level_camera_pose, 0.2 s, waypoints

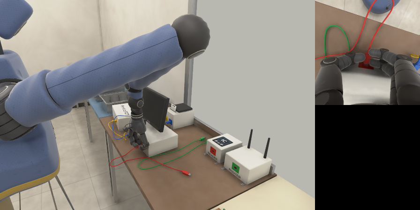R -101 614 934, 2 100 4, -63 -2 77, 8, tips 0 -17 159, 15 12 160, -15 16 161. Base. Camera 658, 0 37 93, 100 0 0
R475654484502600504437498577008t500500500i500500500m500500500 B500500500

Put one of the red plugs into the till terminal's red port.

R476653485502600504437498577000t500526482i500480486m500476486
